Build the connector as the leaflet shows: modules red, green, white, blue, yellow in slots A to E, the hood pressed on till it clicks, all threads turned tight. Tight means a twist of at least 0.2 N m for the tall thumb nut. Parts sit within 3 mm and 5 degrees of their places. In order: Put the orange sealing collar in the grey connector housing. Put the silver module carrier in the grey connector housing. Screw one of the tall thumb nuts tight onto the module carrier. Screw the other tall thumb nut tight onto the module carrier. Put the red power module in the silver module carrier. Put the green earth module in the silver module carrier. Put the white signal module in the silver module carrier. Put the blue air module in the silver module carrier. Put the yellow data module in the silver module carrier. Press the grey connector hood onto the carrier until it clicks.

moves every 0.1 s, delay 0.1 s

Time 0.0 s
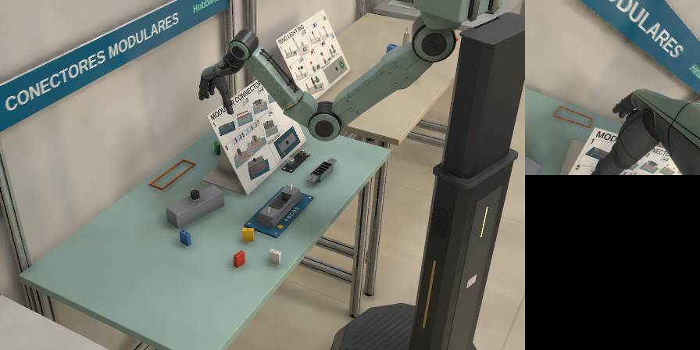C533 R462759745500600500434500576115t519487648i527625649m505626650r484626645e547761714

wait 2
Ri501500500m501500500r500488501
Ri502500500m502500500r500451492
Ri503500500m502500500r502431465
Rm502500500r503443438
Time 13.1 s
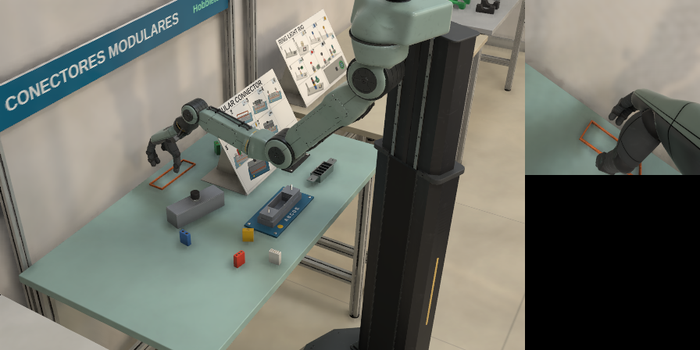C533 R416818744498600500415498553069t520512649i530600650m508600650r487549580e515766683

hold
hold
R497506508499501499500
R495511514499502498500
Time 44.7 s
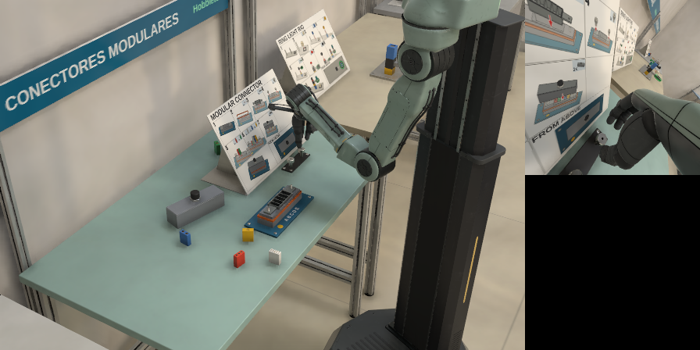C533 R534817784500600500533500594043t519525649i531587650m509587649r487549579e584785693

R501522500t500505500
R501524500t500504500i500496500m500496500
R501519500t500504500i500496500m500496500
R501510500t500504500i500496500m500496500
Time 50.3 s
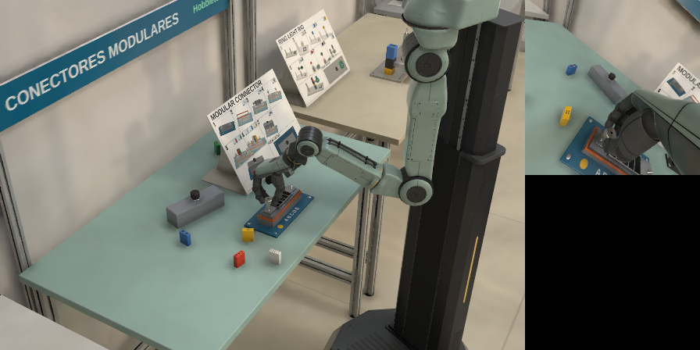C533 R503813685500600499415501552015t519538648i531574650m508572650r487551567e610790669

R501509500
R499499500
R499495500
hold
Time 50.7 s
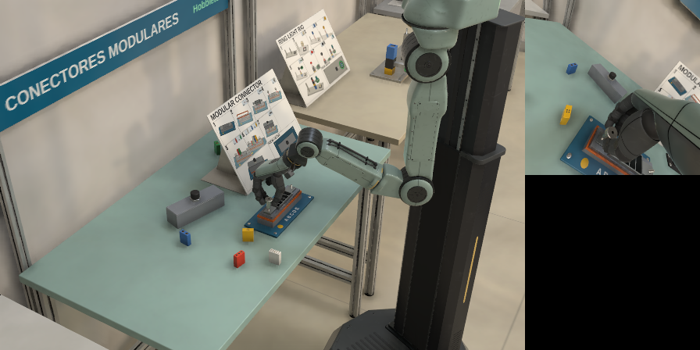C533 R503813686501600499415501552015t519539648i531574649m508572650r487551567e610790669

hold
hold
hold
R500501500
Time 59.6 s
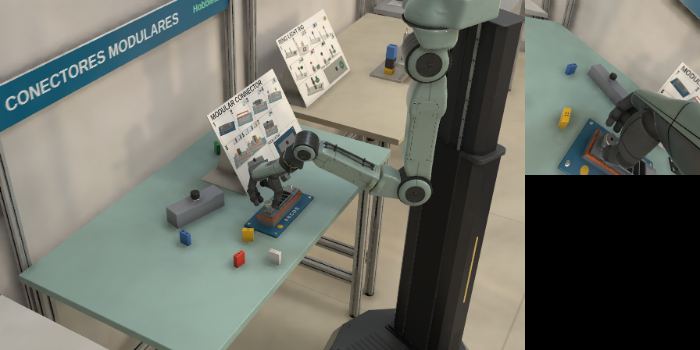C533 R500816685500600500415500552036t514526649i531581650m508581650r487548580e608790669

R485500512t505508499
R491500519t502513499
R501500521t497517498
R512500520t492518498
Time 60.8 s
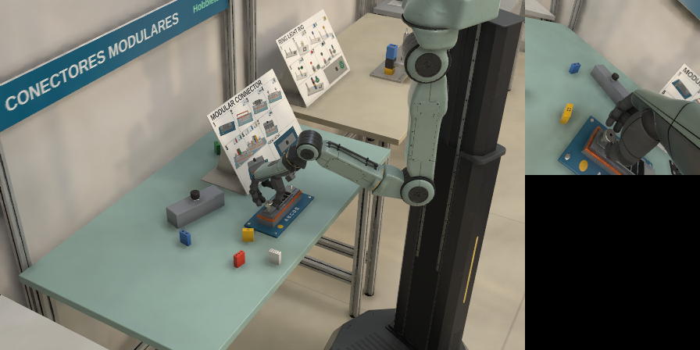C533 R502816686500600500411500545030t512532648i531581650m508581650r487548580e612790669

R503500500499482500500t505500501
R501500499499481500500t504501500
R500500500500481500500
R500500501500482500500
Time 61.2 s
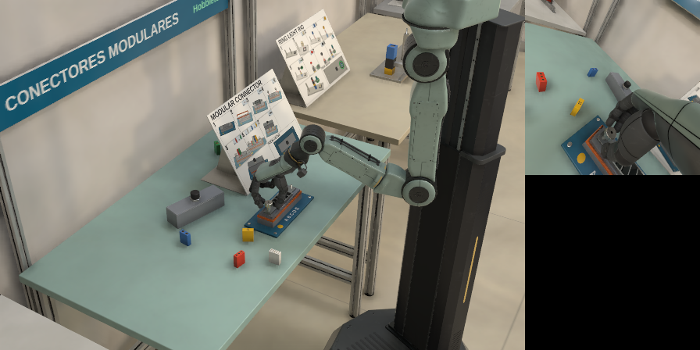C533 R503816686500600500402500519031t519530649i531581650m508581650r487548580e613790668

R500500501500482500500
R500500500500482500500
R500500500500486500500
R500500500
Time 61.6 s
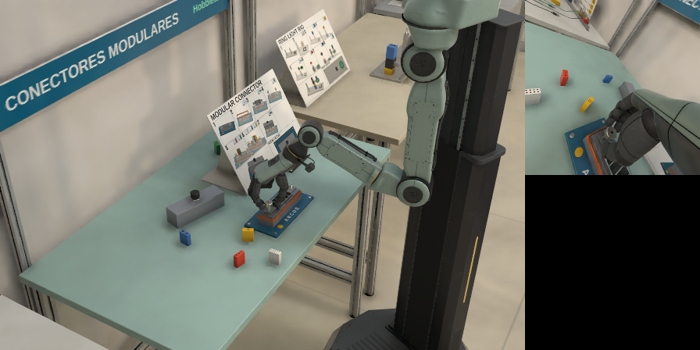C533 R503816686499600500400499491031t519531649i531581650m508581650r487548580e609790668

hold
hold
hold
hold
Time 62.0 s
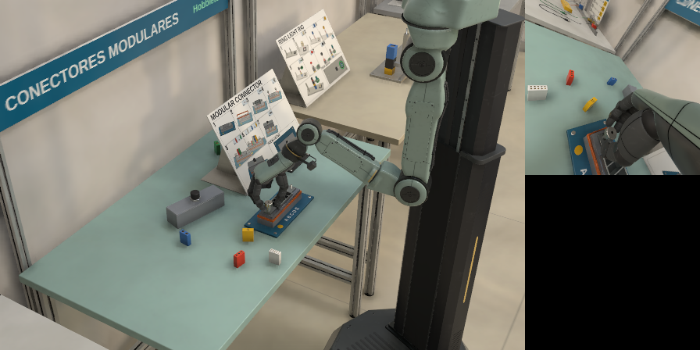C533 R503816686499600500401499485031t519531649i531581650m508581650r487548580e608790668

R500500499500499499500
hold
R500500500500500500500
hold
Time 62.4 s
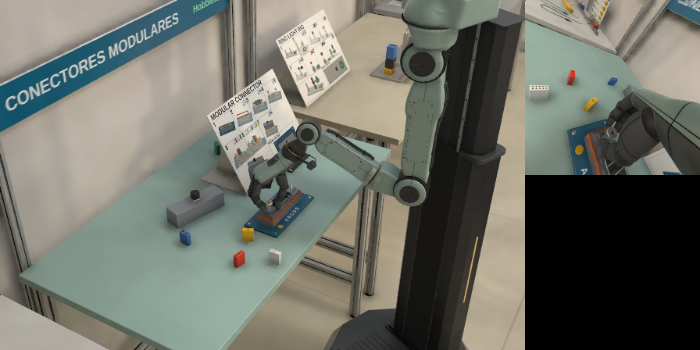C533 R503816686500600500401500484031t519531648i531581650m508581650r487548580e608790668

R500500500
Rt500501500i500499500m501498500
Rt500504500i500496500m501495500
Rm500495500
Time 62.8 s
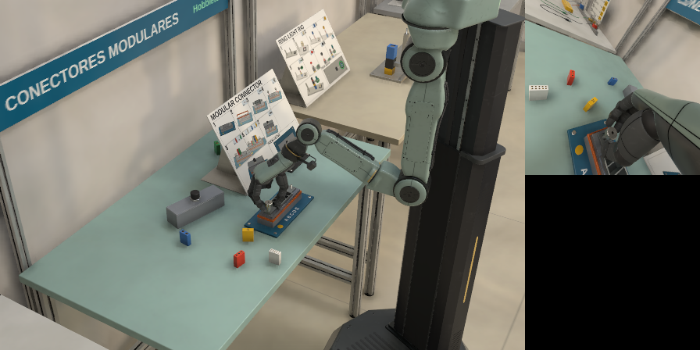C533 R503816686500600500401500485030t519531648i531581650m508580650r487548580e608790668

Rt500504500i500496500m500494500
Rt500504500i500496500m500494500
Ri500496500m500500499
Rt500504500i500501500m500501499
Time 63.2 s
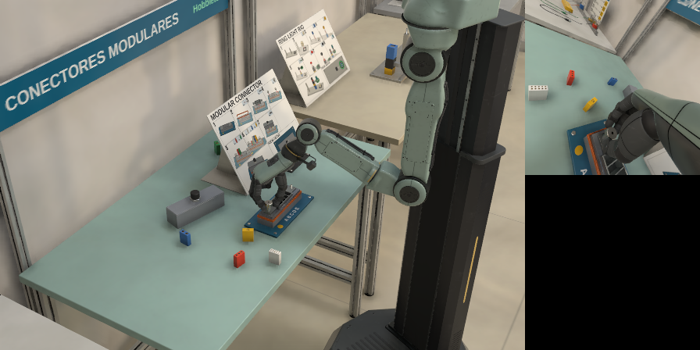C533 R503816686500600500401500485020t520537649i531576650m509575651r487548580e608790668

Rt500505499i499497499m500494498
Rt501515495i498492497m499488496r500500497
Rt502523492i498486496m499484494r500500496
R500500500500501500500t503526490i498485495m499484493
R500500500500508500500t502525491i498487496r500500497
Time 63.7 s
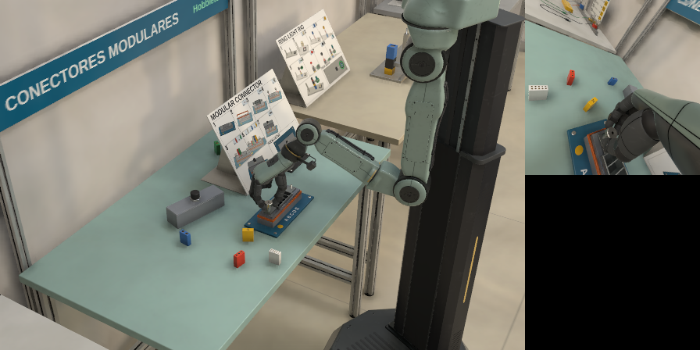C533 R503816686500600500401500485015t520539648i531574649m508573650r487548576e608790668

R501500500500515500500t502522492i498489497m499487495r500500497
R501500500500518500500r500500497
R500500500500518500500t502526490i498487495m499485493r500501497
R500500500500518500500t503529488i497485494m499484492r500501497
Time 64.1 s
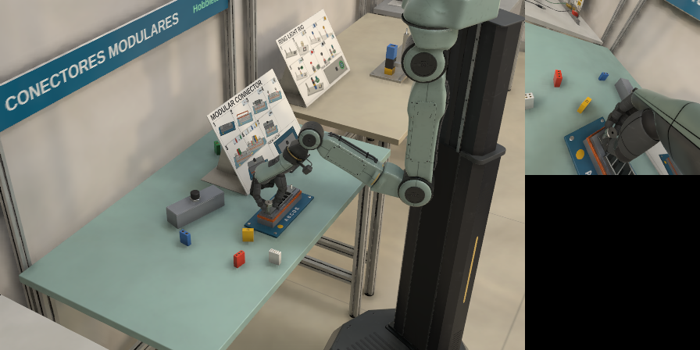C533 R503816685500600500400500507015t520540648i531574650m508573650r487549573e611790668

R500500501500518500500t503532487i497484494m499482492r500501497
R500500501500518500500t503532486r500501497
R500499501500518500500m500483492
R500499501501518500500r500501498
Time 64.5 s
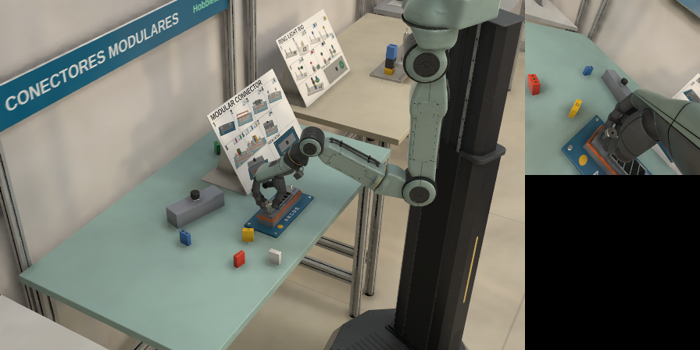C533 R503816685500600499406500534014t520540648i531574649m507572650r487550569e613790668

R500500501501518500500
R500500501500518500500
R500499501500518500500
R500500501500518499500
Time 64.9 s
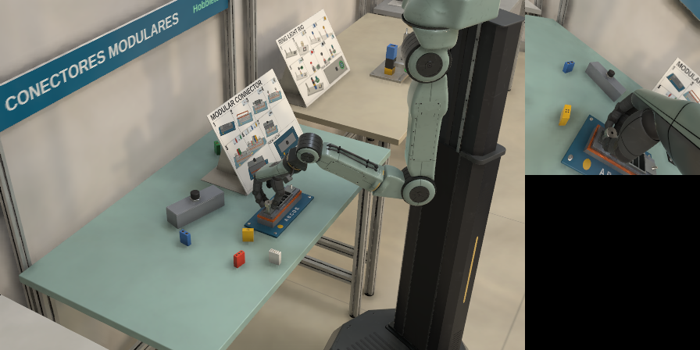C533 R503816685499600500419499559014t520539648i531574649m509572650r487551567e612790669

R500500501500518499500
R500499501500518500500
R500500501500518500500
R500500501500518499500
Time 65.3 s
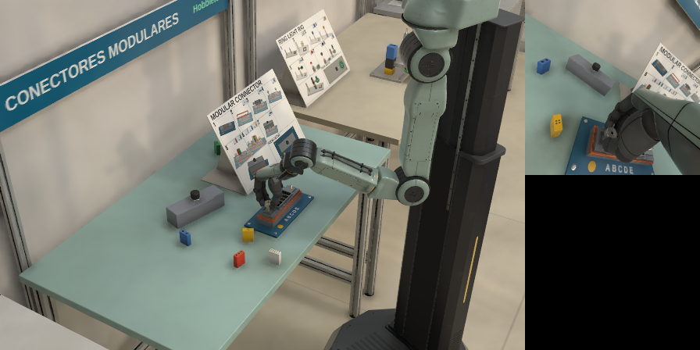C533 R503816685499600500439499579014t520539648i531573649m509572650r487551567e607790669

R501499501500517499500
R501500501500518499500
R501500502499517499500
R501499502499510499500
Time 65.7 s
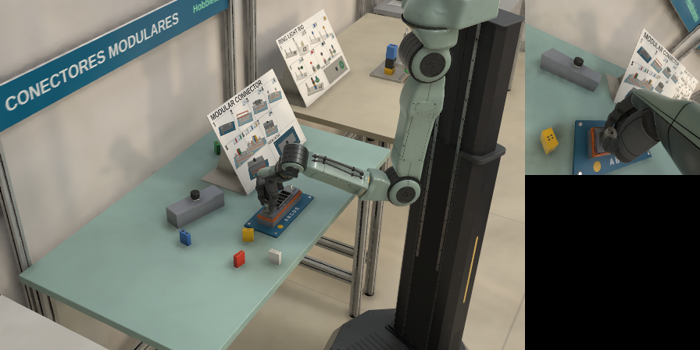C533 R503816685499600500463499593014t520539648i531573649m509572650r487551567e600790669

hold
hold
R501500501500500500500
hold
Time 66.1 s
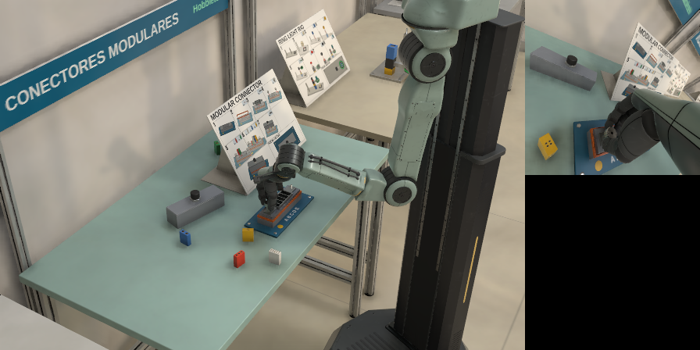C533 R503816685500600500468500595014t520539648i531573649m509572650r487551567e597789668

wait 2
Rt502528489i497487495m499487494r500501500
Rt501512497i499494499m499494498
Rt500499500i501500500m500499500r500499500
Ri500501500m500501500r500499500
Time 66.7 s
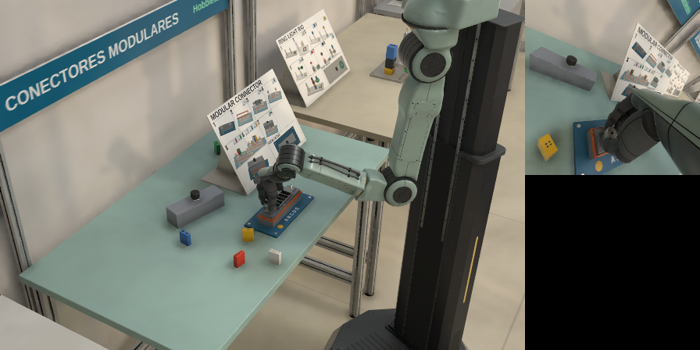C533 R503816685499600500468500595016t520538648i531574650m508572650r487552567e597789668

R501500501
Rt500501500i499501500m500501500
Rt499499500i500502500m500503500
Rt499496500i500507500m500507500r500499502
Rt499495500i500507500m500507500r500499506
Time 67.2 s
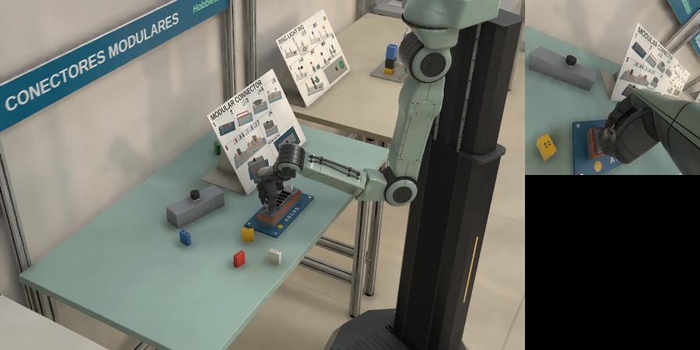C533 R503816686500600500468500595020t520535649i531576650m509574650r487551567e597789668

Ri500504500r500499508
Rt500499500r500499507
R500500500500496500500i500499500r500499506
R500500500500491500500
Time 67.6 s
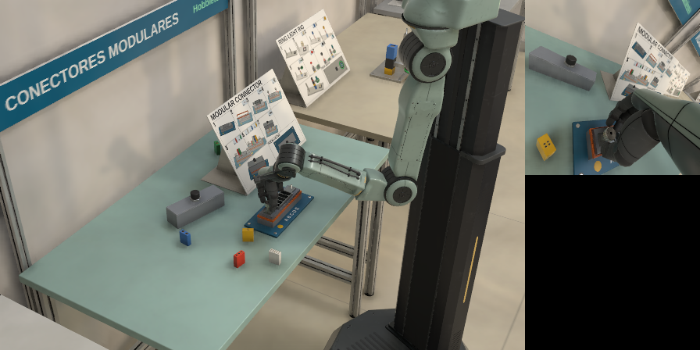C533 R503816686500600500468500595031t519531649i531582650m509581650r487549575e597789668

R500500500500487500500
R500500500500484500500r500500501
R500500500500483500500
R500499500500482500500
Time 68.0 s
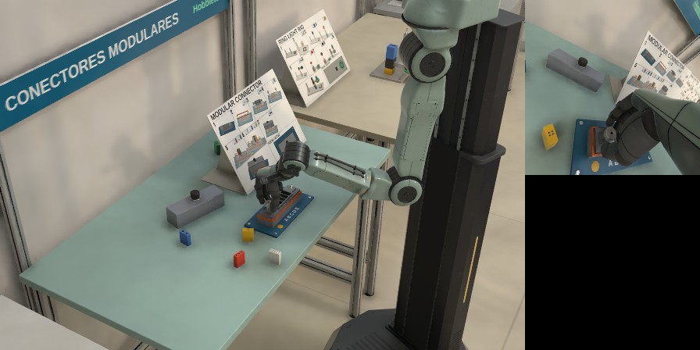C533 R503816686500600500451500587031t519531649i531581650m509581650r487548579e602790669

R501500500500482501500
R500500500500482501500
R500500500500483500500
R500499500500483500500
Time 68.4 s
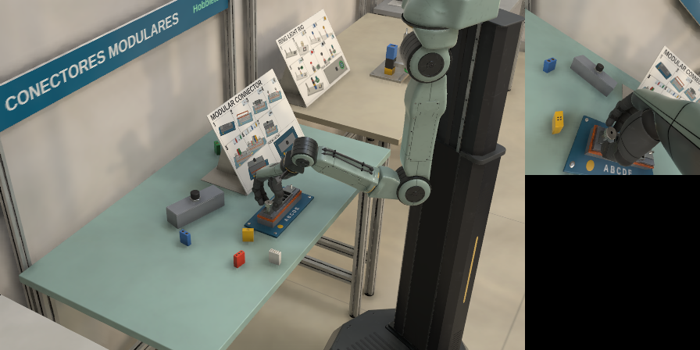C533 R503816686500600500429500570031t519531649i531581650m509581650r487548579e608790669

R501500500500486501500
R500500500500490501500
R491500498500494500500
R481500497
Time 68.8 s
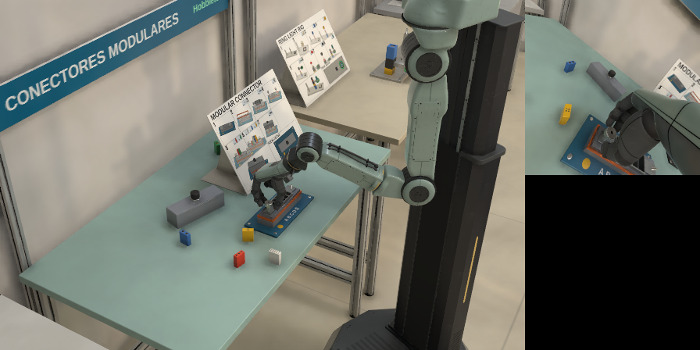C533 R503816686500600500415500553031t519531649i531581650m509581650r487548579e612790669

R478500501
R480500507
R487500515t500507499
R496500521t497510499
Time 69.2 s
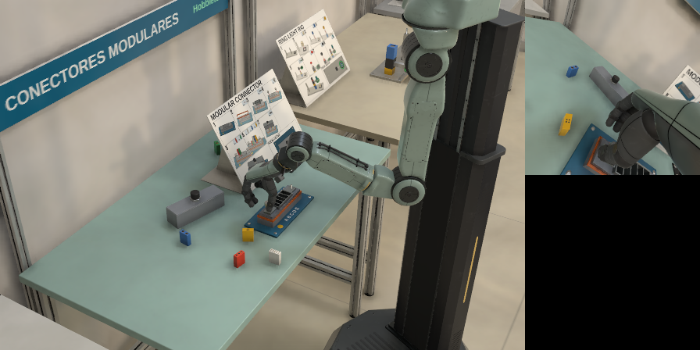C533 R495816685501600500414500552038t523524650i531581650m509581650r487548579e603790669

R507500520t492511498
R516501517t489507499
R522502507t486499500
R523502495t489492501
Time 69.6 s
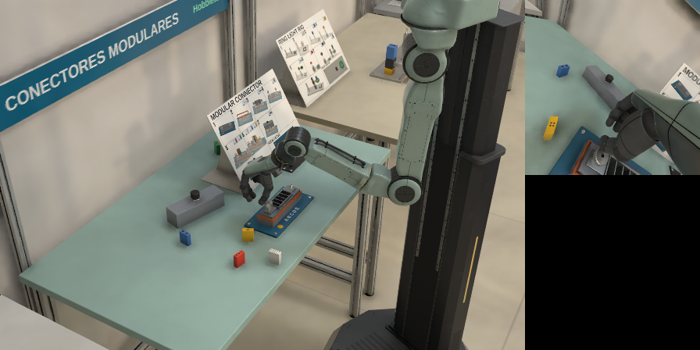C533 R496816693500600500415500552020t524542647i531581650m509581650r487548579e604790670

R515501485t493490502
R504500481t498493501
R501501485500495500500t504496501
R502501493499488500500t506498500
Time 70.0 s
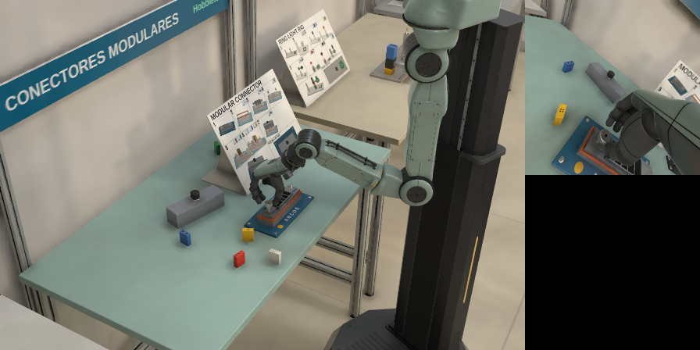C533 R502816688500600501415500552029t513532648i531581650m509581650r487548579e610790669

R504500498499484500500t505500500
R504499499500482500500
R502500499500481500500
R500500500500481500500
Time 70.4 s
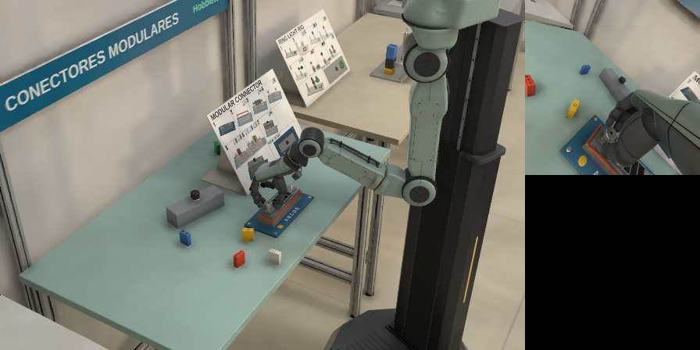C533 R503816686500600500405500531031t519531648i531581650m509581650r487548579e613790668

R500500501500482500500
R500500500500482500500
R500500500499482500500
R500500500499482500500
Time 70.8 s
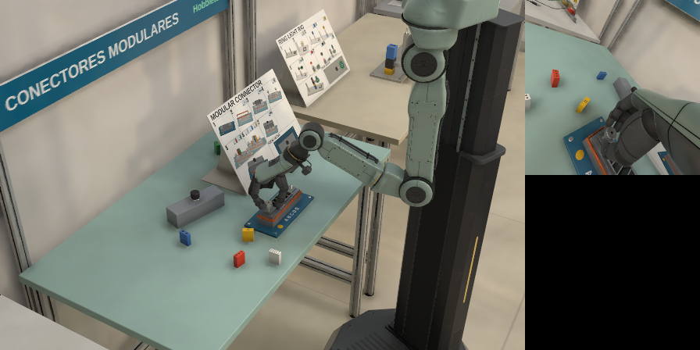C533 R503816686500600500400500503031t519531649i531581650m509581650r487548579e611790668

R500500500500488500500
hold
hold
Rt500501500m500498499
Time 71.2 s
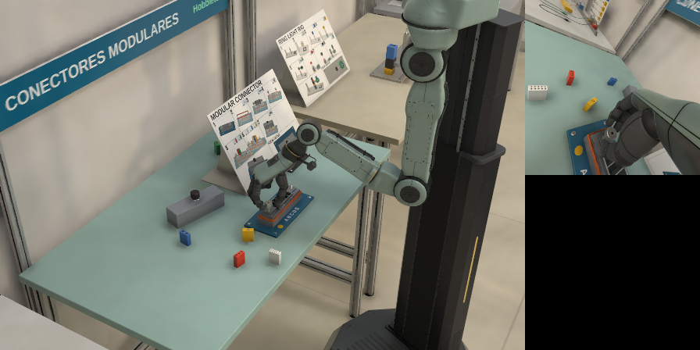C533 R503816686499600500401500485031t519531649i531581650m509581650r487548579e608790668

Rt500504500i500496500m500495499
Rt500505500m500495500
Ri500496500m500496500
Rt500504500i500496500m500496500
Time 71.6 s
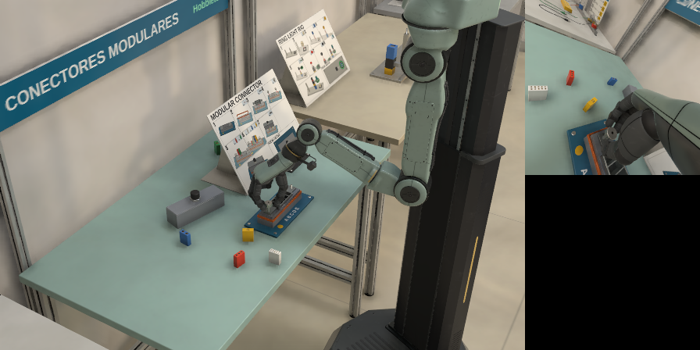C533 R503816686500600500401500485024t520534649i531578650m509577649r487548579e608790668

Rt500503500i500496500m500498500
Rt500504500i500495500m500501500
Rt500503499i499499499m499498499
Rt501515495i498493497m499491496r500500498
Rt503525491i498488496m499486495r500500496
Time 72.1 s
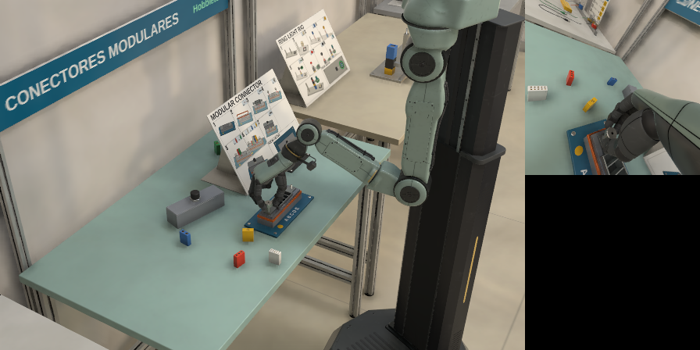C533 R503816686500600500401500485018t520538648i531575650m508575650r487548579e608790668

Rt503523492
R500499500500506500500r500500496
R500499500500513500500t502522492r500500497
R500500500500517500500r500500497
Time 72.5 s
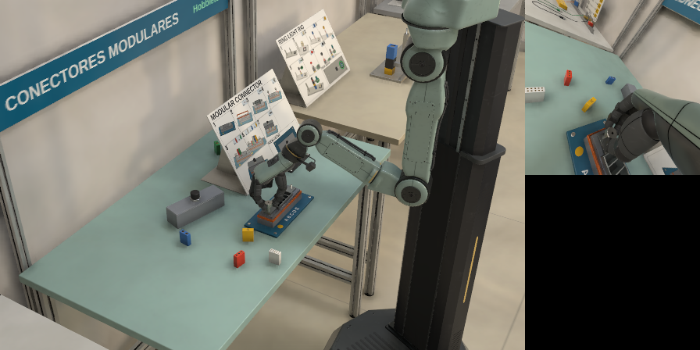C533 R503816686500600500400500492015t520539648i531574650m508573649r487548574e609790668

R500500500500518500500r500501497
R500499501500518500500t503526490i497487495m500487494r500501497
R500500501500518500500t503529488i497485494m499486493r500501497
R500500501500518500500t504533486i497483494m499484492r500501497
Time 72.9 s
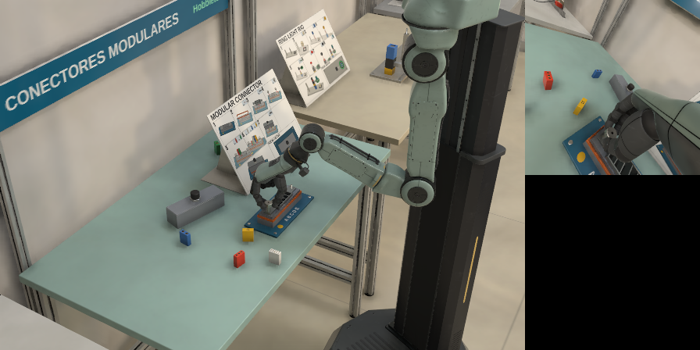C533 R503816685500600499402500519015t520540648i531574649m508573649r487549570e612790668

R501499501501518500500i497484494
R500499501501518500500r500502499
R500500501500518500500r499502499
R500499501500518500500
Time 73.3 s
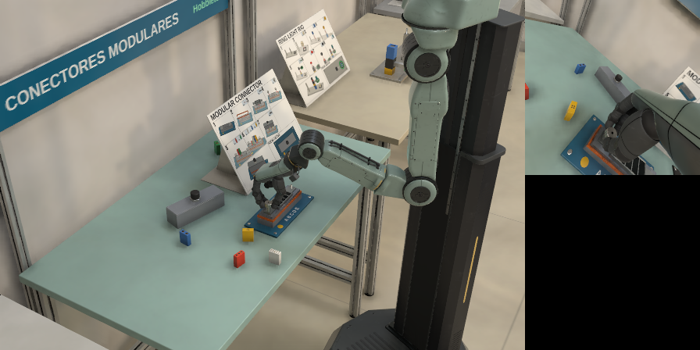C533 R503816685499600500411499545014t520540648i531574649m508573649r487551568e613790669

R500499501500518499500
R500500501500518499500
R500499501500518500500
R501499502500518500500
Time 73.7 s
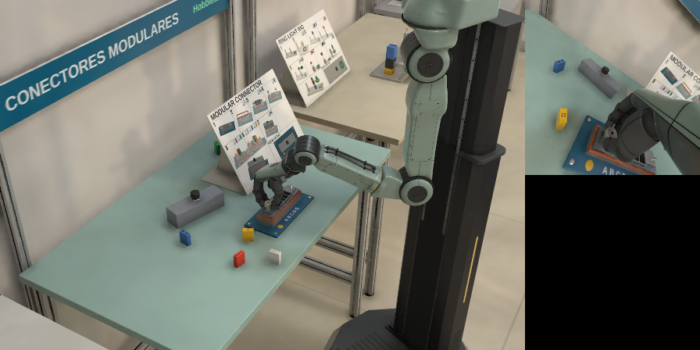C533 R503816685499600500427500568014t519540648i531574649m508573649r486552567e610790669

R501500502500519499500
R500500502500519499500
R501499502500518499500
R501499502500518499500
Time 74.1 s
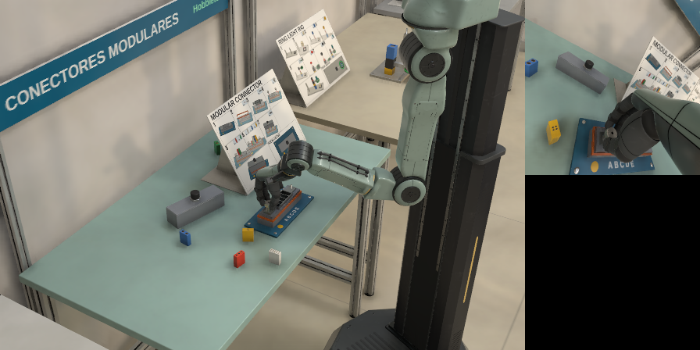C533 R503816685499600500449500586014t519540648i531573649m508573649r486552567e604790669

R501500502500518499500
R501499502500512499500
R501499502500505499500
hold
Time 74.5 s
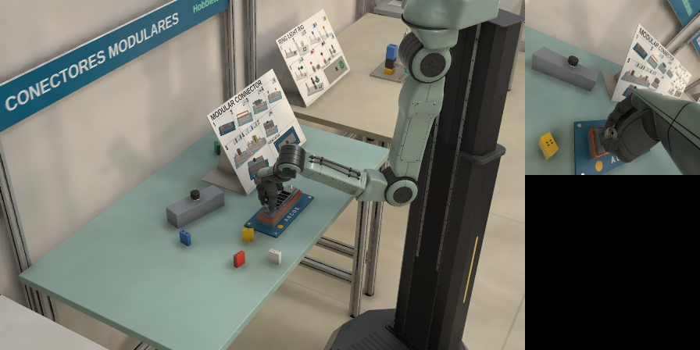C533 R503816685499600500467500595014t517540648i531573649m508573649r486552567e598790668

hold
R501500501500500500500
hold
hold
hold
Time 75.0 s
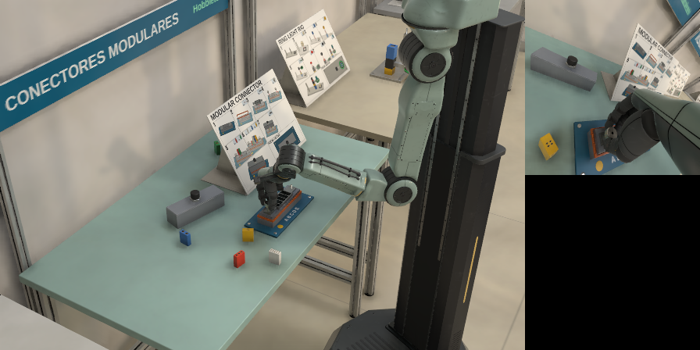C533 R503816685499600500468499595014t517540648i531573649m508573649r486552567e597789668

Rt505524491i498489496m500489495
R501499502t501507498i499497499m500497499
Rt500499500i500501500m499500500
R501500502m500501500
Rt500501500i500501500
R501500501t500501500i500501500m500502500
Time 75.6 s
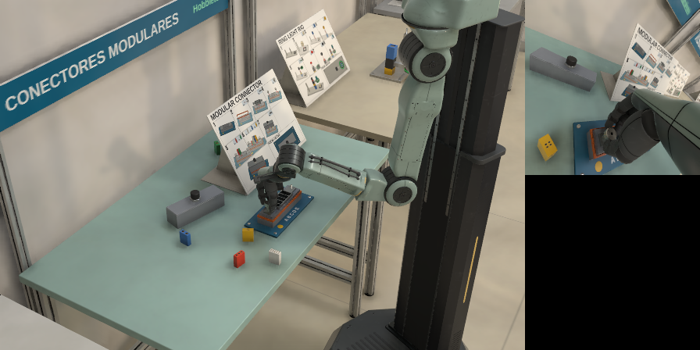C533 R503816685499600500468499595018t517536648i531574649m508574649r486552567e597789668

R501500500500500499500t500499499i500503500m500504500
Rt501495499i500507500m500506500r500498504
Rt502494499i499507500r500499506
Rt502496500i500504500r500499506
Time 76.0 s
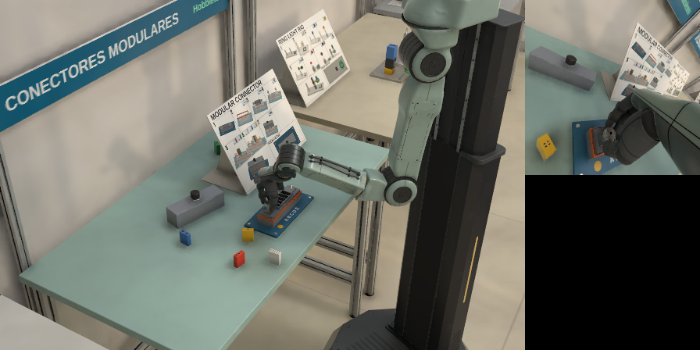C533 R503816686500600500468500595024t517535648i531578649m508578649r486551568e597789668

R500500500500499500500t501499501i500500501r501499506
R500500500500495500500i500499500r501499505
R500500500500490500500i500499500m500501501r500498505
R500500500500486500500r500499503
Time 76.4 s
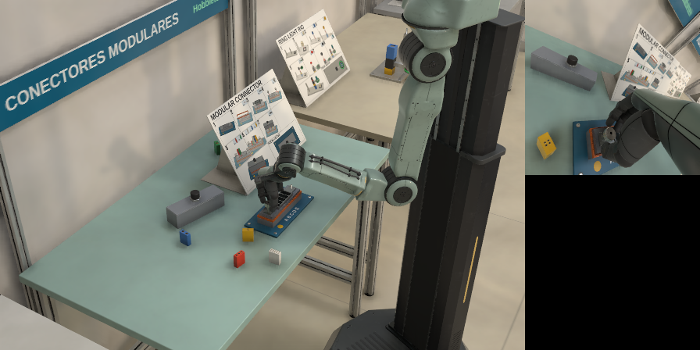C533 R503816686500600500465500594031t519531648i531582650m508580649r487550577e598790668

R500500500500483500500
R500500500500482500500
R500499500500482501500
R500500500500482501500
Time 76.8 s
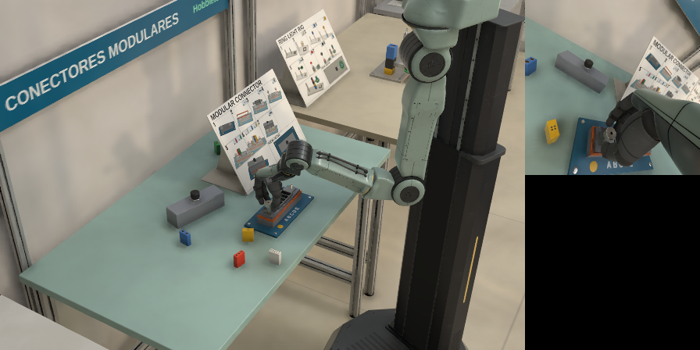C533 R503816686501600500443500582031t519531649i531581650m508582650r487549579e604790669

R501500500500482500500
R501500501500482500500
R500500500499483501500
R500500500499483501500
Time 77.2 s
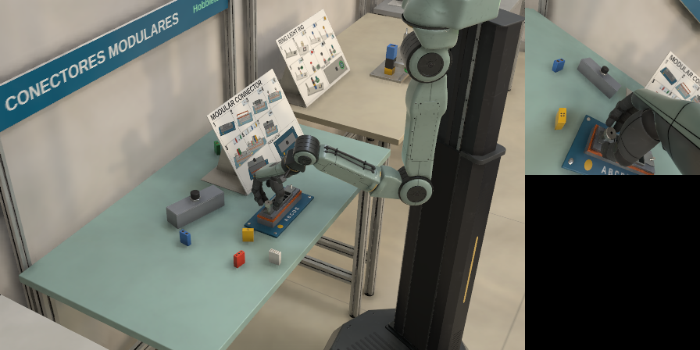C533 R503816686500600501423500563031t519531649i531581650m508581650r487549580e610790669

R500500500500482500500
R500500500500482500500
R500500500500482500500
R500500500500482500500
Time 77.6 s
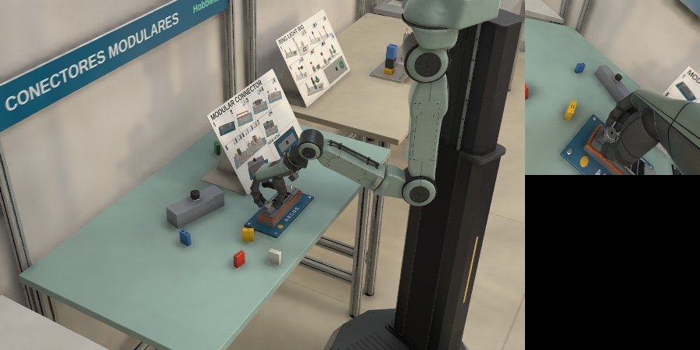C533 R503816686500600500408500540031t519531649i531581650m508581650r487549580e612790668

R500500501500483501500
R500500501500483501500
R501500500500482500500
R500500500500482500500
